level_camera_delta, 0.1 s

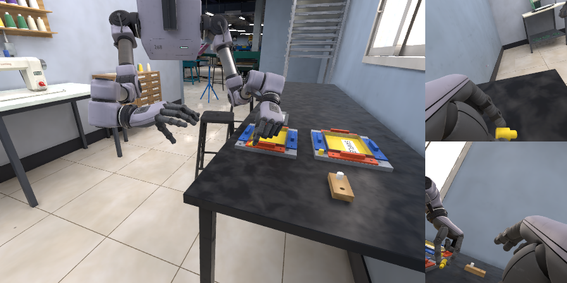R -82 201 545, 78 62 8, 62 -74 -28, 96, tips 15 -12 123, 26 105 124, 5 106 125, -16 106 122, -40 102 103. L 147 263 605, -30 94 -16, -4 16 99, 4, tips 15 -32 124, 21 -58 125, 5 -44 65, -12 -41 59, -27 -39 53. Base. Camera 1132, 1 40 92, 100 -2 0

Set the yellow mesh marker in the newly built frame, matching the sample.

R500500500t500500500i500500500r500500500 L496498513492508485496t501494498i499506498m500500501r500500501l500500501 B500500500
